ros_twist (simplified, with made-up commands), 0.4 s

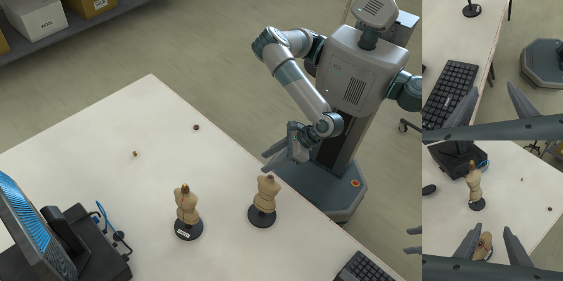R 667 -20 1054, 34 -50 -80, -83 -56 0, 51. L 486 489 853, 13 -55 -83, -97 -24 0, 67. Base. Camera 1343 307 2048, -49 -41 -77, -65 76 0

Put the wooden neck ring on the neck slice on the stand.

right_twist: {linear: {x: -0.037, y: -0.223, z: -0.057}, angular: {x: 0.02, y: 0.01, z: -0.03}}
right_gripper: {position: 0.051}
left_twist: {linear: {x: 0.000, y: 0.000, z: 0.000}, angular: {x: 0.00, y: 0.00, z: 0.00}}
left_gripper: {position: 0.067}
cmd_vel: {linear: {x: 0.000, y: 0.000}, angular: {z: 0.000}}
